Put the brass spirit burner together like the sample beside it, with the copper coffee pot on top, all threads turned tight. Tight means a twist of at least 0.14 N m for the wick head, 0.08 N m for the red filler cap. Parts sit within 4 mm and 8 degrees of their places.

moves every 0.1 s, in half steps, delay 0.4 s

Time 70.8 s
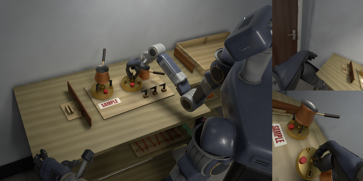C542 R514744548499600501422499563007t514535624i524556625m506557625r489543556l478542551e586729487 L454696378495562578597520490096t515512623i521394624m504394625r487393622l472396602e534726350

R503510497499608498500t503511497m499493498e429464521
R503510497499606498500t503508498i499496499m499495498
R503508497499592498500t501503499i500499499m500498499
R503506497498566499500t500499500i500501500m501501500
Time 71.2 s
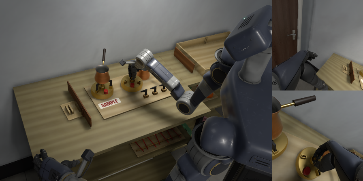C542 R514744548499600500494500600007t514535623i524556625m506557625r489543556l478542551e576725486 L454696378495562578597520490096t515512623i521394624m504394625r487393622l472396602e534726351

R503498497498514499500t500498500i500503500m501503500
R505492497498460499500t500497500i500504500m500504500
R505490497498422499500t500495500i500504500m500504500
R505492497500402500500i500507500m500506500r500498503l500499504
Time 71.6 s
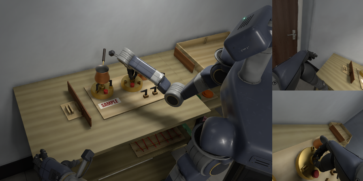C542 R513744548500600501561499579007t514535623i524557625m506558625r489543556l478542551e561716490 L454696378495562578597520490096t515512623i521394624m504394625r487393622l472396602e534726351

R504496499500394500500i499505500m500504500r500499503l500499503
R504498501500392500500t501498500r500498507l501498505
R502500501500394500500t501499501r500500504l501499502
R502500501500394500500t501499501r500500504
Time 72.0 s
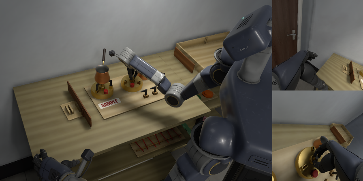C542 R514743548500600500529500596016t514531624i524562625m507562625r489543556l478542551e572724487 L454696378495562578597520490096t515512623i521394624m504394625r487393622l472396602e534726350

R503498503499392502500r500500502l500500502e531500522
R503498503499392502500r500500502
R503500503500394500500r500500502
R501500502500394500500l501500502
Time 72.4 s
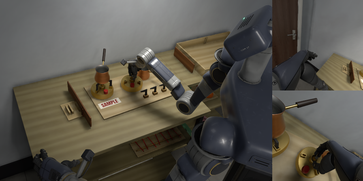C542 R514743548501600500450501586023t515528624i523566625m507565625r490541562l478540556e584728486 L454696378495562578597520490096t515512623i521394624m504394625r487393622l472396602e534726350

R501498502499392502500r500499501
R501498502498392501500
R502500501498392499500l500500501
R502500501500396500500t500505500i500497500m500496500
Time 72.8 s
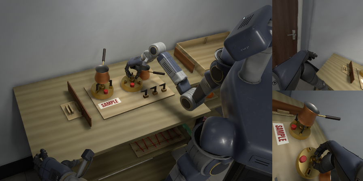C542 R514743548501600501403501522023t515528624i523566625m507565625r490541565l478539558e586724496 L454696378495562578597520490096t515512623i521394624m504394625r487393622l472396602e534726350

R500502500500410500500i500496500
R501504498499430502500t500505500m500496500
R501502498499462502500t500505500i500496500m500496500
R502500499500488500500i500496500m500496500
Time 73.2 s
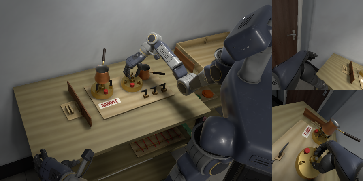C542 R514743549500600500418500443023t515528625i523566625m507565625r490540566l478539559e579710513 L454696378495562578597520490096t515512623i521394624m504394625r487393622l472396602e534726350

Rt500499499i500496500
Rt500504499i500501500m500500499
Rt501509497i500499499m500498498r500500498l501500498
Rt501514496i499497498m499496498r500500497
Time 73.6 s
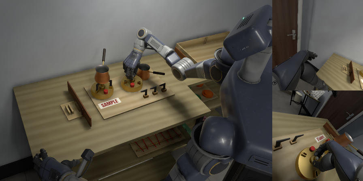C542 R514744549500600499448499414012t515534625i523561625m507560625r490540566l478539559e574702518 L454696378495562578597520490096t515512623i521394624m504394625r487393622l472396602e534726351

R501500498502516501500l501500497
R501502498502542501500t500509497r500500497
R502504499502568501500t500507498i500498500m500497499r500500497l501500498
R502506499500590500500t502508498i500497500m500496499l501501498
R501506498500604500500t503509497i499496499m500495498r500500497l500500498
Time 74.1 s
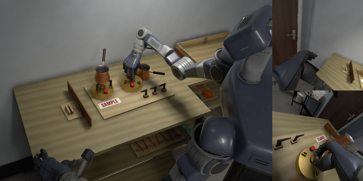C542 R514744549500600500447500415008t516536624i523559624m506559624r490540564l479539558e575703517 L454696378495562578597520490096t515512623i521394624m504394625r487393622l472396602e534726351

R502506499500608500500t503511497l500500498
R502508499500608500500r500501497l500500498
R501508498498608499500l500501498
R500508500499608498500r500501498l500501498
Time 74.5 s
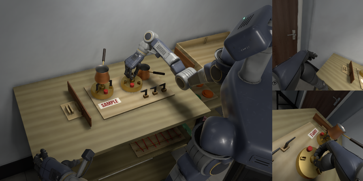C542 R514744548500600501410500457007t514537624i524558625m506558625r490540561l479540555e583718505 L454696378495562578597520490096t515512623i521394624m504394625r487393622l472396602e534726350

R502508501501608498500
R502508501501610498500
R502508501500610500500t504510496r500501499l500501499e477500487
R502508501500608500500e464490502
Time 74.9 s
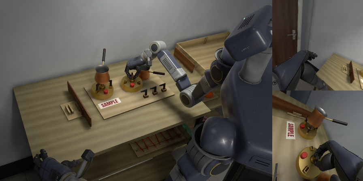C542 R514744548500600500407500537007t514537624i523558624m506558624r490541558l478540552e586727490 L454696378495562578597520490096t515512623i521394624m504394625r487393622l472396602e534726350

R501508502501608498500
R501508502499608498500t504510497r499501499
R504508501499610498500
R504506501499600498500t502506499i500499500m500498500r500501500
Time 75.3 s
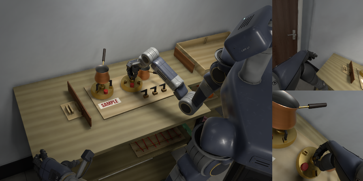C542 R514744548500600499464500593007t514537624i523558624m506558624r490542556l478541551e581728486 L454696378495562578597520490096t515512623i521394624m504394625r487393622l472396602e534726350

R504504501499582498500t500501500i500500501m500501500r501499500
R504500501t500499500i500502500m500502500
R506492500501486498500t500498500i500504500m500503500
R506490500500438500500t501496500i500505500m500504500
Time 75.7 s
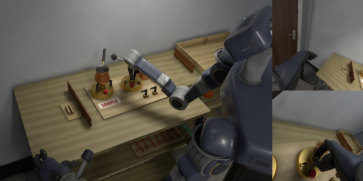C542 R513744548499600500543500590007t514536624i523558624m506558624r490542556l478542551e565719489 L454696378495562578597520490096t515512623i521394624m504394625r487393622l472396602e534726350

R504490499498410499500
R504494499500398500500t500498499i500501500
R504498499500394500500t500498500i500501500m500502500r499500503l501498502
R502500499500392500500t501497500i500502500m500502500r500499503l501498505e564524494
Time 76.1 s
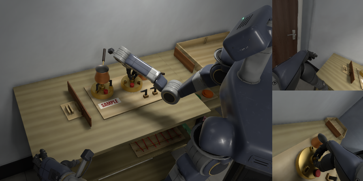C542 R513744548500600500554500584012t513533624i523561624m506560624r491542556l478542551e566720489 L454696378495562578597520490096t515512623i521394624m504394625r487393622l472396602e534726350

R502500501500392500500i500502501m500502501r500499507l500499504
R504498501500392500500i500502501l500499503
R503498503499394502500l500499504
R503500503499394502500m501501500r500500502l501499504
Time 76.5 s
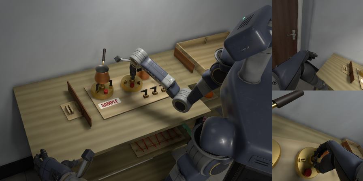C542 R514743548501600499479501598018t514530624i523563624m506564624r490541557l478541552e581727486 L454696378495562578597520490096t515512623i521394624m504394625r487393622l472396602e534726350

R501500502500392500500r500500502
R501500502498392499500t500499501r500500502
R501498502498392501500l500500501
R502498501498392501500r500500501
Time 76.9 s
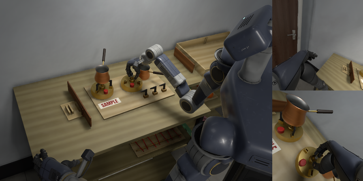C542 R514743548501600500414501551022t515528624i523565625m506565625r490540563l478539557e586727491 L454696378495562578597520490096t515512623i521394624m504394625r487393622l472396602e534726350

R502500501500392500500
R502502501500402500500t500506500i500495500m500495500
R501504498500420500500
R501502498499446502500t500506500i500495500m500495500
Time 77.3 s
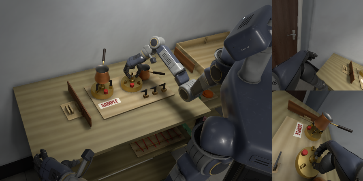C542 R514743549500600501404501471024t515527625i523565625m507566625r490540565l479539559e582717507 L454696378495562578597520490096t515512623i521394624m504394625r487393622l472396602e534726350

R502500499499476502500t500505500i500495500m500495500
Rt501505498i500498499m499498499
Rt501508497i499496498m499497498r500500498l500501498
Rr500500497l501500497
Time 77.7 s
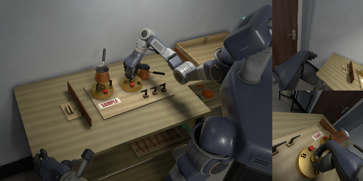C542 R514744549500600500444500417014t515532625i523561626m507562625r490540566l479539560e574702518 L454696378495562578597520490096t515512623i521394624m504394625r487393622l472396602e534726351

R502500501501516498500t501508497i499495498m500495498l501501497
R501502498501542498500t501505499i500496499m500497499r500500497l501501497
R502504499501568498500r500500497
R503504497500590500500t501506498m500497499l500500498
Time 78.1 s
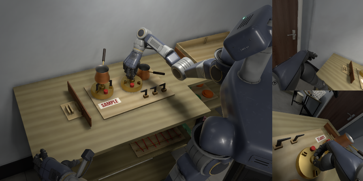C542 R514744549500600500449500414008t515537624i523559625m506560625r491540565l479539559e574702518 L454696378495562578597520490096t515512623i521394624m504394625r487393622l472396602e534726350

R503506497500604500500t502507498m500496499r499500497l500500498
R502506499500608500500t503509497i499496499m500495498l500500498e539566426
R502506499500608500500r500501497l500501498
R501506498500608500500r500501498l500501498
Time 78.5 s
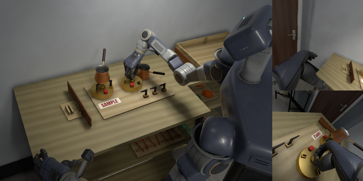C542 R514744549501600500420501440007t514537624i524558625m506560625r491540561l479540555e581714510 L454696378495562578597520490096t515512623i521394624m504394625r487393622l472396602e534726350

R501508498501608498500
R502508499501608498500
R502508499500608500500r500501499l500501499
R502508501500608500500
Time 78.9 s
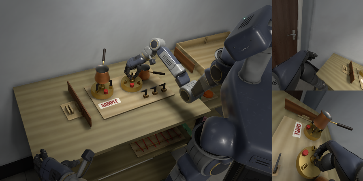C542 R514744548501600499401501517007t514537623i524558625m506559625r490541558l479541553e587726494 L454696378495562578597520490096t515512623i521394624m504394625r487393622l472396602e534726350

R502508501499610498500
R502508501499610498500t504509497r499502499
R502508501501608498500
R502508501499608498500e425458521
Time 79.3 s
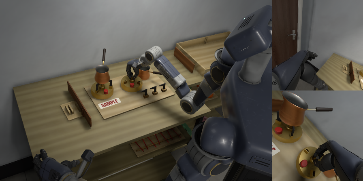C542 R514744548500600499437501578007t514537623i524558625m506559624r490541557l478541551e586729487 L454696378495562578597520490096t515512623i521394624m504394625r487393622l472396602e534726350

R502506501499600498500t502505498i499498499m500498499r500499500
R504504501499584498500t500501500i500501500m500501500
R504498499t500499500i500502500m500502500
R504492499498484499500t500498500i500504500m500503500
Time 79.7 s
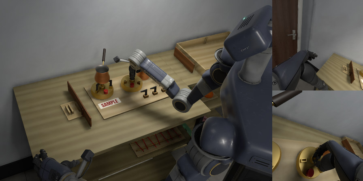C542 R513745548499600500524501597007t514537623i524557625m506559624r490543556l478542551e570722489 L454696378495562578597520490096t515512623i521394624m504394625r487393622l472396602e534726351

R506488500500438500500t500497500i500504500m500504500
R504490499500410500500t500497500i500504500
R502494499500396500500t501497500
R502498499500392500500t501497500i500502500m500501500r500499504l500499501
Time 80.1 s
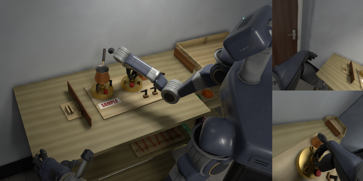C542 R513744548499600499564501577010t513535624i524559625m506561624r490542556l478542551e563717490 L454696378495562578597520490096t515512623i521394624m504394625r487393622l472396602e534726350

R504500499500392500500t501497501i500502501m500501501l501498505
R504500501500394500500m500501501r500499507l500498504
R501500502500394500500t501498501r500499505l501498506e537504515
R501500502499392502500t501499500m500501500r500499504
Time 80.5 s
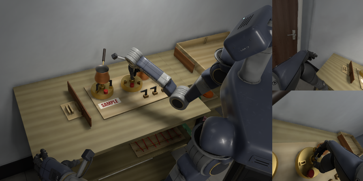C542 R514743548500600499499501600018t514531624i524563625m506564624r490542556l478542551e578726487 L454696378495562578597520490096t515512623i521394624m504394625r487393622l472396602e534726350

R503500503499392502500r500500502l501500504
R501498502499394502500r500500502l500500502
R502498501500394500500
R502498501500392500500
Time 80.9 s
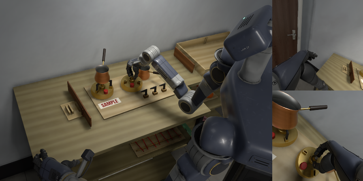C542 R514743548502600499426502567022t515528625i524565626m506565625r490540563l478539557e586727490 L454696378495562578597520490096t515512623i521394624m504394625r487393622l472396602e534725350

R502500501498392499500
R502502501498392499500
R500502500499402502500t500505500i500494500m500495500
R500502500499420502500
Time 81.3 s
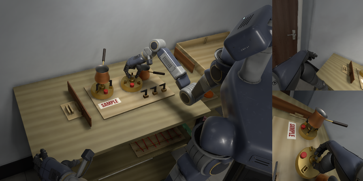C542 R514743548501600501400501492023t515528624i524565626m506566625r490540566l478539560e584720503 L454696378495562578597520490096t515512623i521394624m504394625r487393622l472396602e534725351

R502502499500446500500i500494500m500495500
R502500499500476500500t500504500i500496500m500495500
R502500499t500501500i499498500m500499500
Rt500504499i499497499m500498499r500500499l501500499
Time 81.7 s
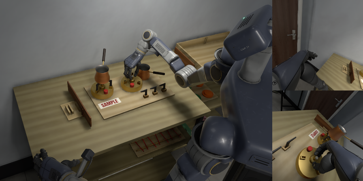C542 R513744549501600500434501425018t515530624i524562626m506564625r490540566l478539560e576704517 L454696378495562578597520490096t515512623i521394624m504394625r487393622l472396602e534726351

Rt501508497i499495498m500497498r500500497l501500497
Rt501510496i499494497m500496497
Rt501509497m500496498r500500497l501500497
R502500501t501510497i499493498m500495498r500500497l501500497
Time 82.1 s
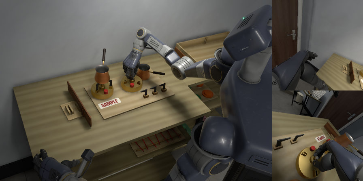C542 R514744549501600500448500414010t515534624i524559626m506560625r490540565l479539559e574701518 L454696378495562578597520490096t515512623i521394624m504394625r487393622l472396602e534726351

hold
Rr500500497l500500498
Rt501509497r500501497l500500498
hold
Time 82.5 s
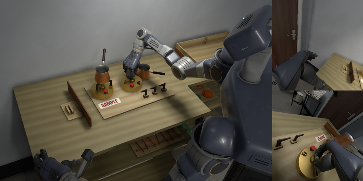C542 R514744549501600500448500414007t515536623i524558625m506559624r490540562l479539556e574701518 L454696378495562578597520490096t515512623i521394624m504394625r487393622l472396602e534726351

R502500499502504501500
R502502499502526501500i498492497r500501498l500501499
R504506499499554502500
R504506499499582502500
